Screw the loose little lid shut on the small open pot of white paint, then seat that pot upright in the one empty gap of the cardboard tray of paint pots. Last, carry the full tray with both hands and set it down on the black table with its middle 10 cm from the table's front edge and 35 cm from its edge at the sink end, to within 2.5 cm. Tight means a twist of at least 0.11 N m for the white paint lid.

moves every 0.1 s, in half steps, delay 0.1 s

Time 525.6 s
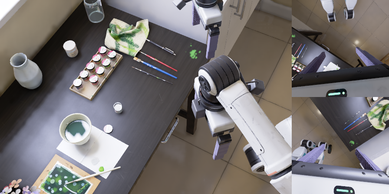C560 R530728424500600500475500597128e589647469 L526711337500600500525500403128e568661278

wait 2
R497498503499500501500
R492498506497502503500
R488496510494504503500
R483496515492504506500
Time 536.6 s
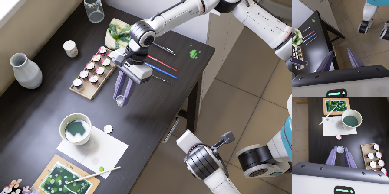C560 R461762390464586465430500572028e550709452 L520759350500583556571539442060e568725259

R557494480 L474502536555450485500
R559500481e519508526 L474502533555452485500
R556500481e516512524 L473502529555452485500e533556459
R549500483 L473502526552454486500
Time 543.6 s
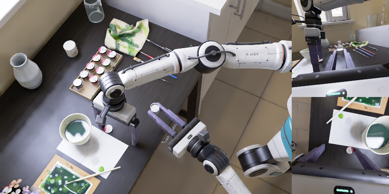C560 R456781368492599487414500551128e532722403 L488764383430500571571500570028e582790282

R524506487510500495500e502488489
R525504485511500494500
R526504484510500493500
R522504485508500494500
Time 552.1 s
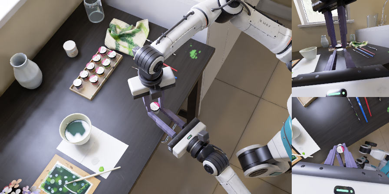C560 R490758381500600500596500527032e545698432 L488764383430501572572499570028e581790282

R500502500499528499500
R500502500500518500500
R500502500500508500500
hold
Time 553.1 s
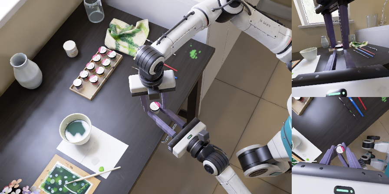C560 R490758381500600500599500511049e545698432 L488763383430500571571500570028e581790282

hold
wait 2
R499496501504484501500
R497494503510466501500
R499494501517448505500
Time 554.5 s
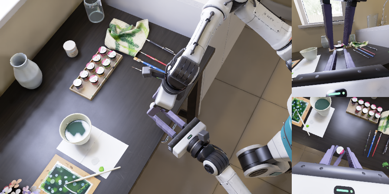C560 R488756381461592509524500597049e550697441 L488764383430500571571500570028e582790282

R500502497499446518500
R500502497499460513500
R499502499499474507500
R501500499499488504500
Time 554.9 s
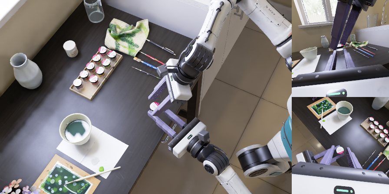C560 R488756381448585490480500598049e556704455 L488764383430500571571500570028e582790282

hold
R500500500
hold
R500500500500500500477
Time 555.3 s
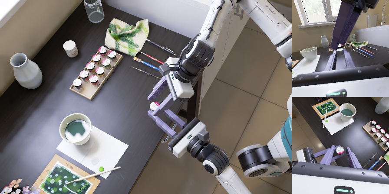C560 R488756381447584486475500597049e557705457 L488764383430500571571500570028e582790282

hold
hold
hold
hold
hold
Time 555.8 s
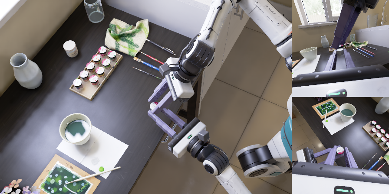C560 R488756381447584486475500597032e557705457 L488764383430500571571500570028e582790282

hold
R500500500500500500493
R500500500500500500504
hold
hold
hold
hold
hold
L500500500500500500522
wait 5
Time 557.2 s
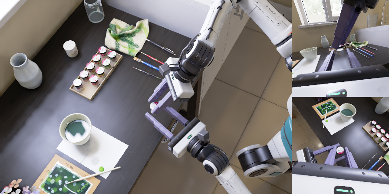C560 R488756381447584486475500597032e557705457 L488764383430500571571500570050e581790282

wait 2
R488482510
R472468524
R449474534
R426488541e491502492
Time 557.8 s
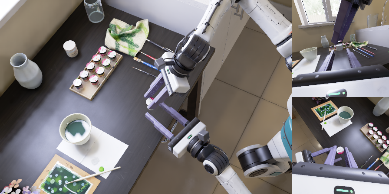C560 R484752384447584486475500597032e557705458 L488764383430500571571500570050e581790282

R412502544e483506486
R412508541e480508484
R446508526 Le493488488
R482502508 Le485480478
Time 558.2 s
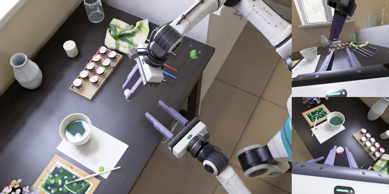C560 R466753393448584486475501597032e554707455 L488764383430500571571500570050e582790282

Le484476476
R497500500 Le484476479
R468504514 L487504499498500496500
R429512532 L470510500497498489500
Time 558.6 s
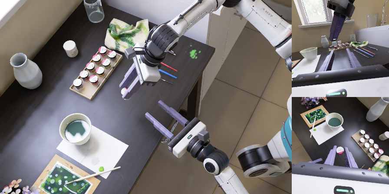C560 R464753394447584486475500597032e554707455 L487764383430501571571500570050e578785278

R408516543 L453516500494494483500
R405514543500500500500 L442516500491492478500
R408516543 L432520499489492473500
R414518540 L429524499491492472500
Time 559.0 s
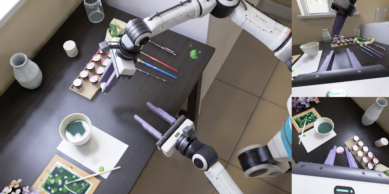C560 R444756403448584486474501597032e546710447 L476767383428514568568493573050e572777280

R426520535 L432526499492492473500
R440524529 L438526502492492476500
R455524521 L448528506494494483500
R471520514501502501500 L461532510495496490500
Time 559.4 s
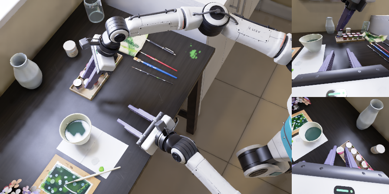C560 R429761410448584486474501597032e538716434 L461773383429532562561485578050e564762289

R485512505 L473530511497498494500
R494504503 L485524510
L492514506
hold
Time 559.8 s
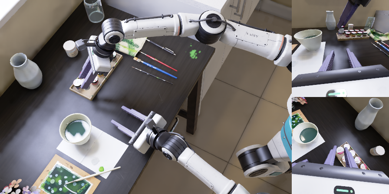C560 R426763411447584487475500597032e535719429 L456779385429536561560484579050e563758298

hold
R500500500 L500500500
hold
hold
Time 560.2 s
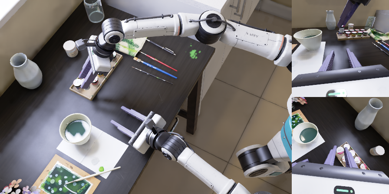C560 R426763411447584487475500597032e535719429 L456779385429536561560485579050e563758299

R500514500
R501530499
R500538500
R500536500499498501500e500506514
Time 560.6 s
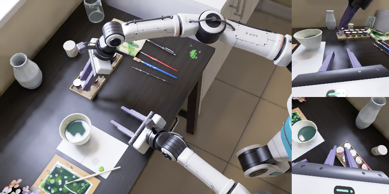C560 R426768411448584487475500597032e535720430 L456779385429536561560485579050e563758299

R500530500e500504511
R500522500
R501512499
hold
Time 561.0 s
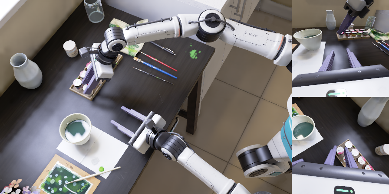C560 R426774411447584486475500597032e536722433 L456779385429536561560484579050e563758299

R500502500
hold
R500502500501500499514
hold
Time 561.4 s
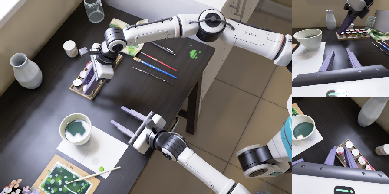C560 R426774411447584486475500597032e536722433 L456779385429536561560485579050e563758299

hold
hold
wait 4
R500496500
R500478500
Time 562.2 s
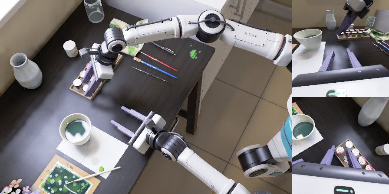C560 R426774411448584486475500597046e536722432 L456779385429536561560485579050e563758299

R500460500
R500470500
hold
hold
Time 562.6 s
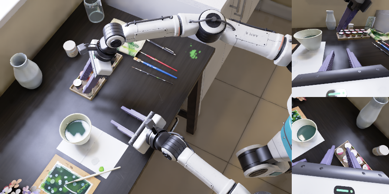C560 R426768411448584486474500597046e535720431 L456779385429536561560485579050e563758299

hold
R502500510497494503540
R506500520497488506540
R509500531496482507540
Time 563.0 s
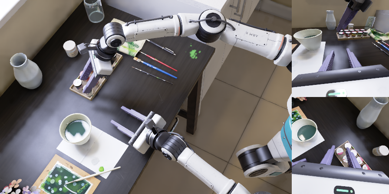C560 R426768411447583485473500596046e536720432 L456779385429536561560484579050e563758299

R512498534495476509540
R515500539493472510540
R516498542495470511540
R515498539495472511540
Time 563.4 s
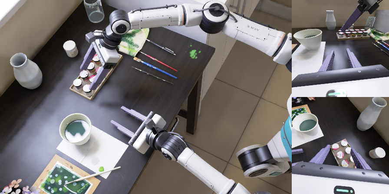C560 R429768419445579472456501590086e540723444 L456779385429536561560485579050e563758299

R514498535495476509523
R511500532496480507500
R506502525496484507500
R502506521497488506500
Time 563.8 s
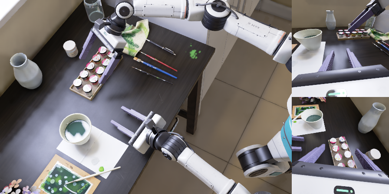C560 R432768427446574459440501580126e543728449 L456779385429536561560484579050e563758299

R496508516500492503500
R496506507500496500500
R499502501
hold
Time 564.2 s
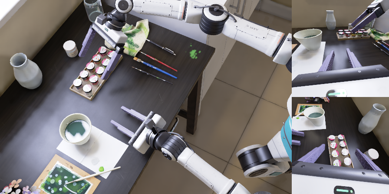C560 R432769431447572454435500576128e540729446 L456779385429536561560485579050e563758299

hold
R500512500
R500528500
R500540500
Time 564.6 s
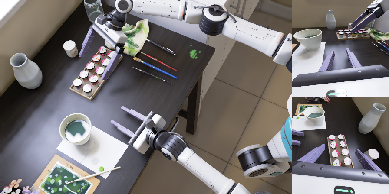C560 R432770431447572455435500576128e541730446 L456779385429536561560485579050e563758299

R501542499
R511536491501498499500
R519526482504496496500e515496522
R526516472508492491500e509490511
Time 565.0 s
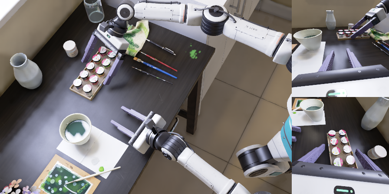C560 R433778430448572455434500575128e542734450 L456779385429536561560484579050e563758299

R531508464512488487500e498484496
R531506461514488485500
R531502461512488487500
R533502465512488487500
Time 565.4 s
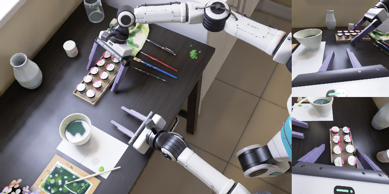C560 R439781423457580458429499570128e543730450 L456779385429536561560484579050e563758299

R533502468514488488500
R530502474512490490500
R526500481510492490500
R521502487507492493500
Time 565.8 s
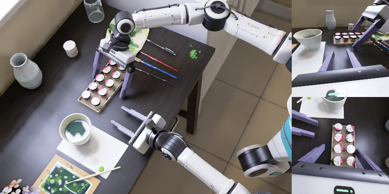C560 R446781416468587463423499564128e542728449 L456779385429536561560485579050e563758299

R515502490505494494500
R508500494
hold
hold
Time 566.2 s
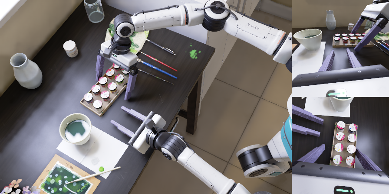C560 R449782414473590466421500561128e542726447 L456779385429536561560485579050e563758299

R503500511503500497500
R506502522508498494500
R511502532511498491500
R512502536512498490500
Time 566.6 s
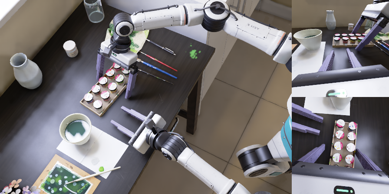C560 R450782416475591468420500560128e541726446 L456779385429536561560485579050e563758299

R511502535514498491500
R511502529512498493500
R508502524508498494500
R505502515505500494500
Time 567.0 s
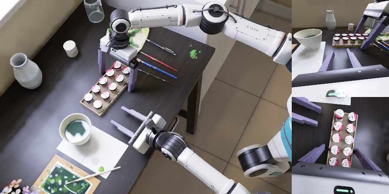C560 R453782423482596476419500559128e540725443 L456779385429536561560485579050e563758299

R503502508
hold
hold
hold
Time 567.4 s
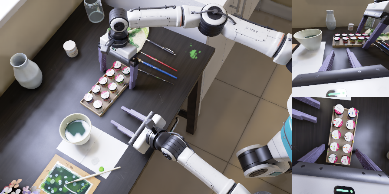C560 R453782426485597479419500559128e539725441 L456779385429536561560485579050e563758299

R500500500500500500460
hold
hold
hold
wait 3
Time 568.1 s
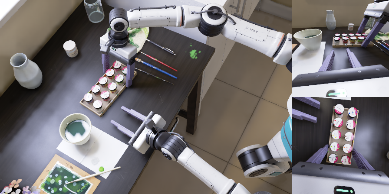C560 R454782426485597479419500559097e539725441 L456779385429536561560485579050e563758299

hold
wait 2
R501500499500496500500
R506500497500490500500
R508500497500484500500
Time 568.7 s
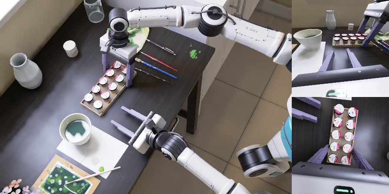C560 R454782425485597478418500557095e539725441 L456779385429536561560485579050e563758299

R511502497500482500500
R514502494500482500500
R515502490500480500500
R518502487500482500500
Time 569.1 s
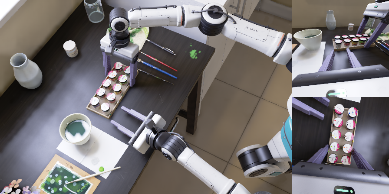C560 R456782424488596477411500546095e539725442 L456779385429536561560485579050e563758299

R519502482501488501500e512492522
R511502480500494500500e507492510
R499502477 L500500500
R494502478
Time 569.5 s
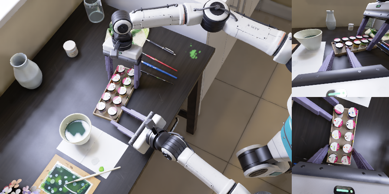C560 R459782421490597476408500539095e541724445 L456779385429536561560485579050e563758299

R494502478500498500490
hold
R495500485499498501500
hold
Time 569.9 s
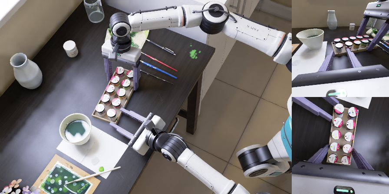C560 R459782419490597477408500539095e540724443 L455779384428536559559485580051e563758298

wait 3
R498494484 L509492514
R500486486 L510484512
R504470484 L513466512
R511460483 L519454509
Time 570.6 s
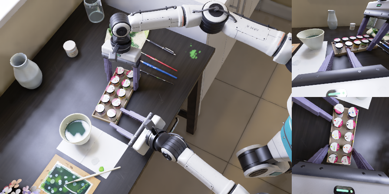C560 R459782419490597477408500539095e540723443 L455778383428537559558485580051e563757297

R526464475497502500500 L533460503503508500500
R543474469497504500500 L544470497503512500500
R551484466499506501500 L552480494504512501500
R555492464497506500500e537490546 L558488491503512503500
